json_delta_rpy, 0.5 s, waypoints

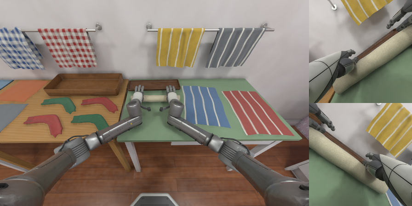R 768 -110 798, 48 0 -88, 88 0 48, 41, tips 30 103 102, 29 155 105, 5 166 110, -19 157 105. L 768 101 800, 48 0 -88, -88 0 -48, 40, tips 30 -104 101, 29 -155 105, 4 -166 110, -19 -157 105. Base. Head 0 46. Camera 135 0 1427, 70 0 -72, 0 -100 0

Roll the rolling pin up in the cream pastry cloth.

{"right": {"position": {"x": 32.9, "y": -1.2, "z": -2.9}, "rotation": {"roll": -0.1, "pitch": 0.1, "yaw": -0.1}, "grip": 0.43, "thumb": {"thumb_x": -1.1, "thumb_y": -3.8, "thumb_z": 3.9}, "index": {"index_x": -0.1, "index_y": 0.0, "index_z": 0.0}, "middle": {"middle_x": 0.1, "middle_y": 0.1, "middle_z": -0.1}, "ring": {"ring_x": -0.2, "ring_y": -0.1, "ring_z": 0.2}}, "left": {"position": {"x": 33.2, "y": -0.2, "z": -2.5}, "rotation": {"roll": 0.1, "pitch": -0.1, "yaw": 0.0}, "grip": 0.37, "thumb": {"thumb_x": 0.5, "thumb_y": -1.4, "thumb_z": -1.0}, "index": {"index_x": -0.1, "index_y": -0.6, "index_z": 0.6}, "middle": {"middle_x": -0.1, "middle_y": -0.1, "middle_z": -0.1}, "ring": {"ring_x": 0.4, "ring_y": 0.1, "ring_z": 0.4}}, "base": {"forward": 0.1, "left": 0.0, "turn_left": 0.0}}
